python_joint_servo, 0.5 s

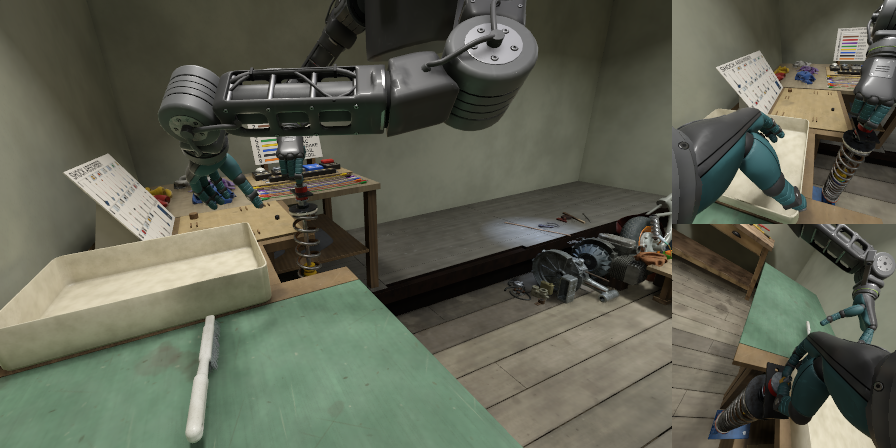R joints 32 43 -75 122 39 -52 5, 323 -18 1003, 0 -1 -100, 35 94 -1, 1, tips 18 34 106, 19 56 108, 7 44 63, -10 43 56. L joints 28 32 -35 84 84 -75 -29, 480 127 1032, -43 -25 -87, -51 86 0, 91, tips 15 6 124, 21 -99 125, 4 -100 125, -13 -99 121. Torso joints 570. Base. Camera 517 737 1182, -33 -88 -35, -93 37 -7
right.servo_j([0.563, 0.757, -1.304, 2.134, 0.680, -0.907, 0.091])
right.gripper.move(0.001)
right.move_thumb(0.018, 0.034, 0.106)
right.move_index(0.019, 0.056, 0.108)
right.move_middle(0.007, 0.044, 0.063)
right.move_ring(-0.010, 0.043, 0.056)
left.servo_j([0.484, 0.565, -0.610, 1.473, 1.471, -1.316, -0.505])
left.gripper.move(0.091)
left.move_thumb(0.015, 0.006, 0.124)
left.move_index(0.021, -0.099, 0.125)
left.move_middle(0.004, -0.100, 0.125)
left.move_ring(-0.013, -0.099, 0.121)
torso.move(0.570)
base.move(0.000, 0.000, 0.000)

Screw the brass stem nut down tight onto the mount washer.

right.servo_j([0.157, 0.470, -1.130, 2.179, -0.222, -1.493, 1.065])
right.gripper.move(0.000)
right.move_thumb(0.019, 0.043, 0.102)
right.move_index(0.021, 0.047, 0.103)
left.servo_j([0.486, 0.565, -0.609, 1.471, 1.471, -1.317, -0.506])
left.move_index(0.021, -0.100, 0.125)
left.move_ring(-0.013, -0.099, 0.122)
